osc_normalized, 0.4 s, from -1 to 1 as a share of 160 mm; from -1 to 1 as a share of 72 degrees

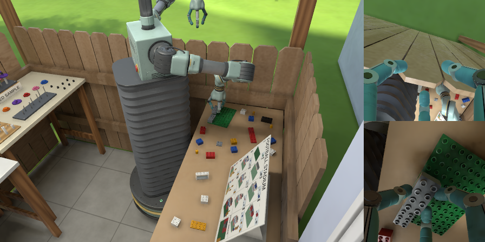R 381 -70 48, -4 4 -100, 69 -72 -6, 34, tips 0 -29 146, 18 14 144, -18 14 144. L 384 271 479, 0 0 -100, 99 17 0, 59, tips 0 38 147, 33 -19 147, -33 -19 147. Base. Camera -190 -1223 1014, 21 74 -64, 95 -32 -5

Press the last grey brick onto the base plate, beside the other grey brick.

[-0.001, -0.009, -0.080, -0.004, -0.002, 0.001, 0.74, 0.000, 0.000, 0.000, 0.000, 0.000, 0.000, 0.000, 0.000, 0.000, 0.000, 0.000, 0.000, 0.000, 0.000, 0.000, 0.16, 0.000, 0.000, 0.000, 0.000, 0.000, 0.000, 0.000, 0.000, 0.000, 0.000, 0.000, 0.000]
